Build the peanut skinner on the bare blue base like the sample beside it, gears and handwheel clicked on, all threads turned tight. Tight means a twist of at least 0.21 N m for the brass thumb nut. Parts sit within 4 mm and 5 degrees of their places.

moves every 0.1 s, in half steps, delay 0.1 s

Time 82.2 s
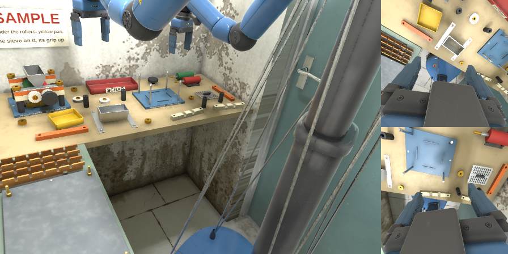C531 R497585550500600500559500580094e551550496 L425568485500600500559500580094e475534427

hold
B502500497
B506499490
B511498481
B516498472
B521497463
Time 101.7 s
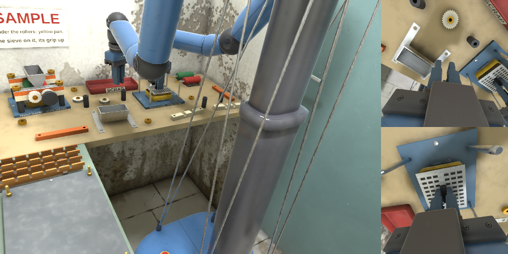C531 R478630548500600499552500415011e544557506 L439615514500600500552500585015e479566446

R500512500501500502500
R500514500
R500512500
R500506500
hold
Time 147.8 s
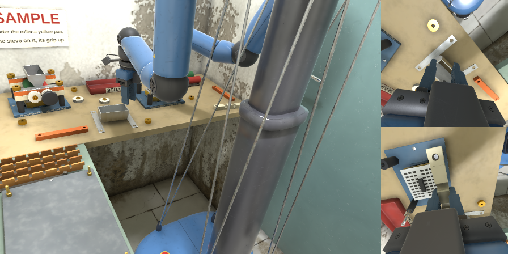C531 R486618535500600500552500415022e556564496 L455621489500600500459500409033e494569419

hold
hold
R500518500
R500536500
R500540500
R500532500
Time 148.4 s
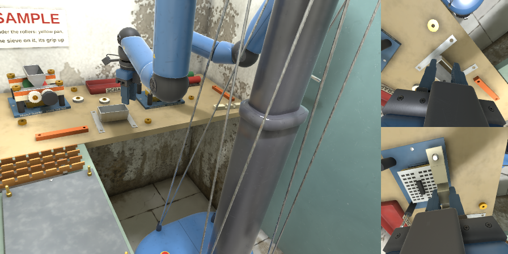C531 R486622535500600499552499415022e556564496 L455621489500600500459500409033e494569419

R500518500
hold
hold
R500500500500500500511
hold
hold
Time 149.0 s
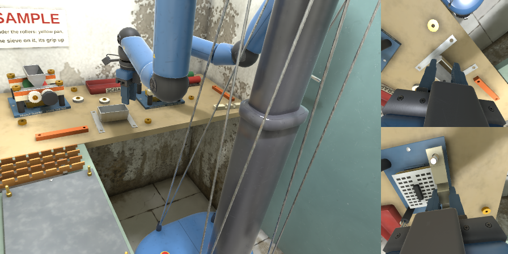C531 R486627535500600500553500415022e556564496 L455621489500600500459500409033e494569419

hold
hold
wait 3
R502470499
R506442501500496500508
R520430503500494500500
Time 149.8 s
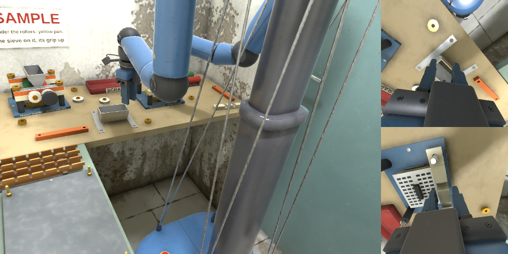C531 R486624535500600500552500415033e556564496 L455621489500600500459500409033e494569419

R535430503500494500500
R549450505
R563474507502498499500
R580498509502498499500
R591514511499498498500
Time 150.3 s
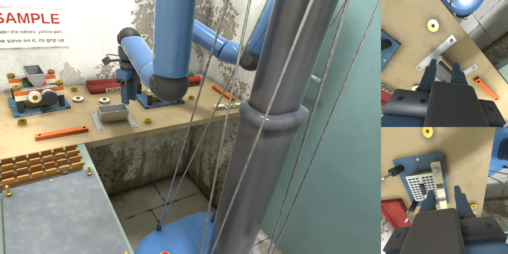C531 R497610536499600500556501417041e563566493 L455621489500600500459500409033e494569419

R596526510499498498500
R597532511
R597532511
R597532511500502500500
R597534511500506500500
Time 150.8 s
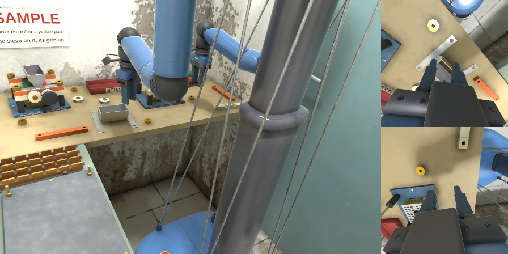C531 R524616540500600500557500418041e580569484 L455621489500600500459500409033e494569419

R597534511502508499500
R597532511502512499500
R595532513502516499500
R591534511500520497500
R580536509500520497500
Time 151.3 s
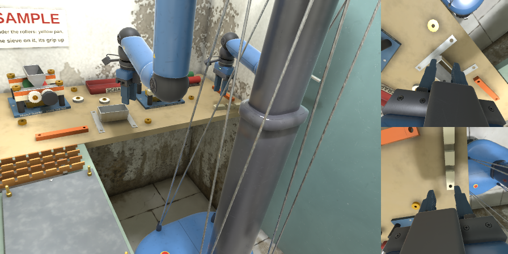C531 R551626543499600500549500413041e588569472 L455621489500600500459500409033e494569419

R550538507502512499500
R524536505500506500500
R508522501
R501508502
hold
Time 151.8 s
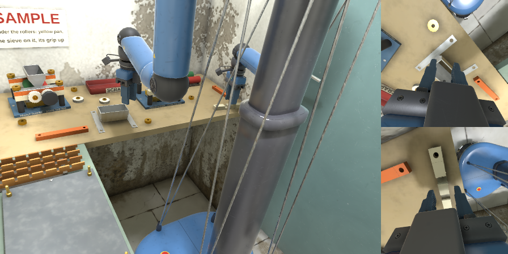C531 R563635544499600499540500408041e587569469 L455621489500600500459500409033e494569419

hold
R498512501
R497526502
R498532501
R500530500
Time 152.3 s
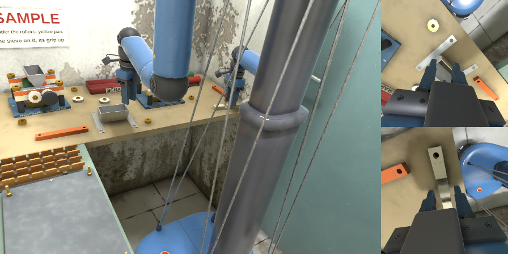C531 R563638545500600500540500408041e587569469 L455621489500600500459500409033e494569419

R500518500502500499500
R500506500
hold
R502500499500500500460
hold
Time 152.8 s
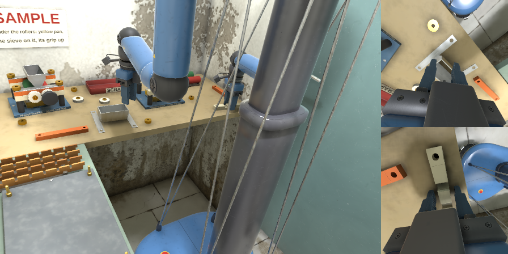C531 R563642545500600500540500408041e587569470 L455621489500600500459500409033e494569419

R500498500
hold
hold
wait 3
R496476501
R486450501
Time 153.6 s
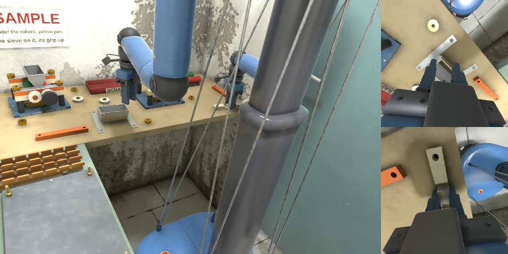C531 R563642545500600500540500408022e587569470 L455621489500600500459500409033e494569419

R464438500500496500500
R443436498500494500500
R426438499500494500500
R416442499498494501500
R412446500
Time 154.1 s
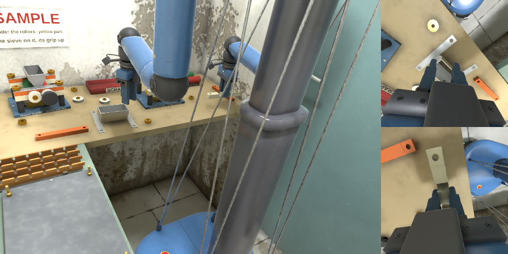C531 R551626544501600501543501410022e587569473 L455621488500600500459500409033e494569419

R410448501
R407448501501502502500
R409448499
R410448498
R412450500
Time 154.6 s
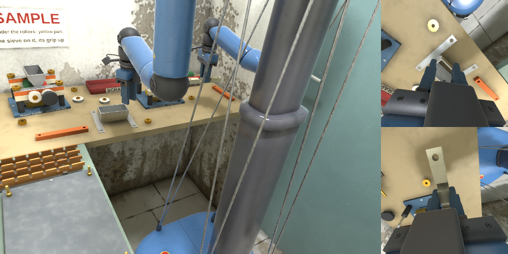C531 R526612544500600501544501410022e579569486 L455621489500600500459500409033e494569419

R427460500
R449470499
R474482499
R493494500
hold
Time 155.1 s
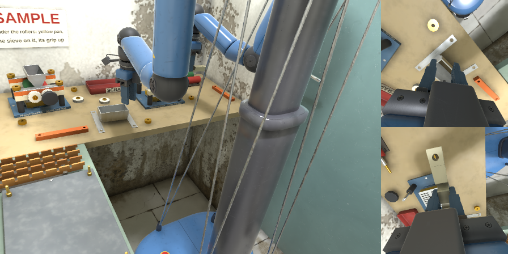C531 R509602544500600501544501410022e567567494 L455621489500600500459500409033e494569419

hold
hold
hold
hold
hold
